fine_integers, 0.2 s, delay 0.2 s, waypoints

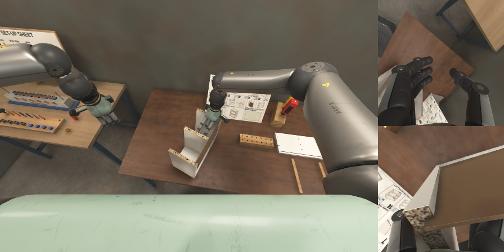R 580 -132 166, 1 -1 -100, -75 66 -1, 40, tips 0 -29 145, 23 102 129, 0 28 147, -23 102 129. L 498 351 355, 24 8 -97, 87 43 25, 34, tips 0 26 145, 23 -25 147, 0 -25 147, -23 -25 146. Base. Head 0 57. Camera 124 2 854, 54 0 -84, 0 -100 0
57970,-13243,16624,-12851,28615,-140,3963,0,-2942,14481,2303,10240,12929,0,2791,14682,-2303,10217,12933,49802,35120,35506,15643,25209,2897,3383,0,2648,14462,2303,-2487,14653,0,-2505,14651,-2303,-2484,14620,0,0,0,8,10004

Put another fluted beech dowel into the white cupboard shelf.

57748,-13176,23523,-12864,28664,-172,3922,0,-2929,14490,2303,10233,12936,0,2841,14684,-2303,10307,12857,49644,35125,35605,15639,25203,2916,3413,0,2661,14457,2303,-2497,14647,0,-2448,14678,-2303,-2493,14614,-36,17,0,9,10006
